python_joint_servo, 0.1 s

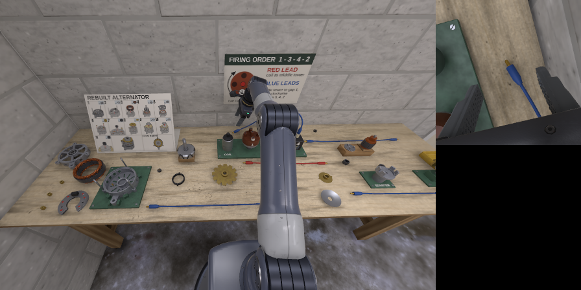R joints 4 62 32 17 76 82, 741 11 119, 18 27 -95, 98 -2 19, 65. Torso joints 436. Base. Head -2 46. Camera 22 150 663, 69 -3 -72, -4 -100 0
arm.servo_j([0.077, 1.085, 0.566, 0.294, 1.330, 1.436])
arm.gripper.move(0.065)
torso.move(0.436)
base.move(0.000, 0.000, 0.000)
head.move(-0.039, 0.802)

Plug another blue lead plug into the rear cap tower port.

arm.servo_j([0.075, 1.173, 0.504, 0.304, 1.330, 1.474])
arm.gripper.move(0.050)
